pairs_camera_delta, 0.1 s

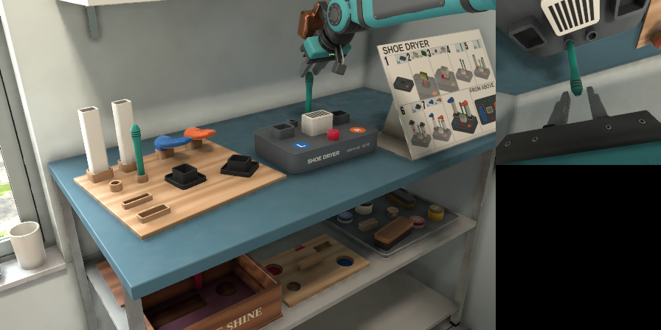R 162 -247 1178, -29 38 88, -90 21 -39, 33. Camera 471, -3 -91 -41

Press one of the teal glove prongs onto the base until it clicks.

position x=+0 y=-17 z=-9 rotation rx=-0.1 ry=+0.0 rz=+0.0
